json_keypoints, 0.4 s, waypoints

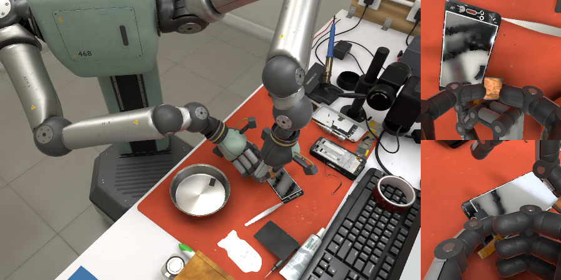R 417 407 17, 26 77 -59, 96 -16 21, 0, tips 0 0 145, 23 11 108, 0 12 108, -23 11 108. L 481 408 56, -5 -2 -100, 54 -84 -1, 12, tips 0 18 129, 23 -94 136, 0 -12 131, -23 -90 139. Camera 920 204 738, -64 7 -77, 11 99 0
{"right": {"points": [386.2, 314.5, 87.7, 407.2, 408.1, 14.9, 426.5, 404.9, 19.1], "thumb": [0.0, 0.0, 144.9], "index": [23.0, 11.2, 108.2], "middle": [0.0, 11.6, 108.4], "ring": [-23.0, 11.2, 108.2]}, "left": {"points": [486.6, 410.9, 176.1, 489.8, 394.7, 56.2, 472.4, 421.8, 56.4], "thumb": [0.0, 17.5, 128.9], "index": [23.0, -94.3, 136.3], "middle": [0.0, -12.3, 130.6], "ring": [-23.0, -90.0, 138.8]}}

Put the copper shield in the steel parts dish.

{"right": {"points": [386.7, 314.6, 85.3, 407.5, 407.9, 12.0, 426.8, 404.7, 16.1], "thumb": [0.0, -1.8, 146.3], "index": [23.0, 10.9, 109.0], "middle": [0.0, 11.4, 108.2], "ring": [-23.0, 10.9, 109.0]}, "left": {"points": [534.3, 336.1, 196.2, 536.7, 333.8, 75.8, 534.2, 353.6, 77.1], "thumb": [0.0, 15.2, 127.9], "index": [23.0, -94.8, 136.1], "middle": [0.0, -8.9, 128.8], "ring": [-23.0, -89.8, 139.0]}}
